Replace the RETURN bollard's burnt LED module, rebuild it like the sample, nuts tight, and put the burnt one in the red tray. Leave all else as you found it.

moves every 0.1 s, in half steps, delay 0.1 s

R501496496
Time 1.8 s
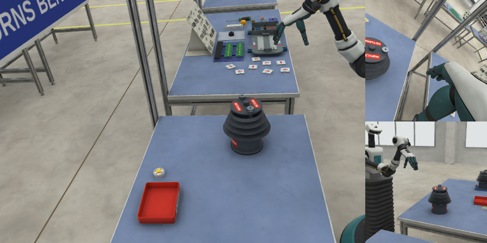C534 R596632571500600500408500539096t515488623i521606624m504606625r487607622l472604602e657646536

R512502511500506500500
R525510535500514500500
R543522563500524500500
R553528582500530500500
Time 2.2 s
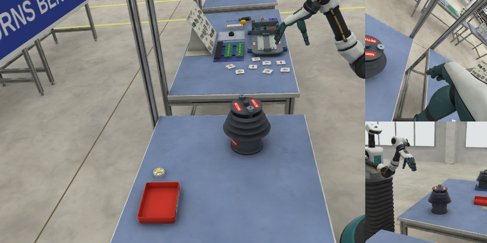C534 R599634575500600500410500544096t515488623i521606624m504606625r487607622l472604602e657648538

R558532594502536500500
R559532598502538500500
R562532597502536500500
R564534597500536500500
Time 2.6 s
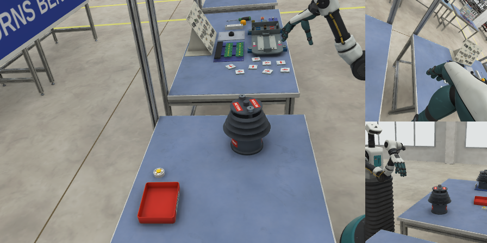C534 R610640594499600500423500564096t515488623i521606624m504606625r487607622l472604602e662655548

R566532595500536500500
R565530593500536498500
R564530595500538498500
R564532597500538500500
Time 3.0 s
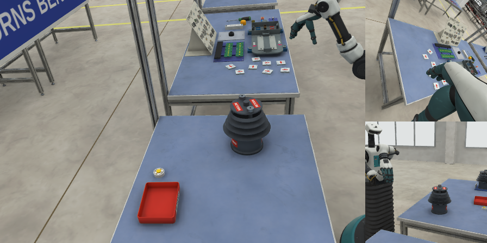C534 R622647613500600500441500581096t515488623i521606624m504606625r487607622l472604602e671662562

R564532597500538500500
R564532595502536500500
R562532595502536500500
R562532595502536500500
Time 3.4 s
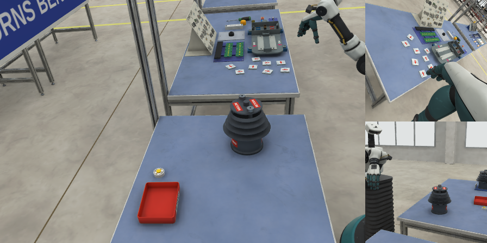C534 R636655635499600500466500594096t515488623i521606624m504606625r487607622l472604602e686666579

R564532597500538498500
R564532597500538498500
R561530592500536500500
R555526583502532500500
